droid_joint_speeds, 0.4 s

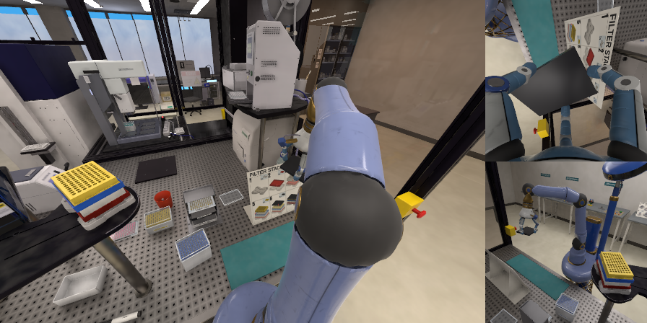R joints 28 0 -13 86 7 85 -5, 378 -237 433, 21 -1 -98, 78 -60 18, 91, tips 0 -58 146, 40 21 146, -49 27 146. Torso joints 582. Base. Camera 22 117 765, 76 -31 -57, -38 -92 0

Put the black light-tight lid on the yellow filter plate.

[-0.26, -0.09, 0.26, -0.41, 0.05, 0.49, 0.37, 0.47, 0.000, 0.000, 0.000, 0.000, 0.000, 0.000, 0.000, 0.000, 0.000, 0.000, 0.000, 0.000, 0.000]
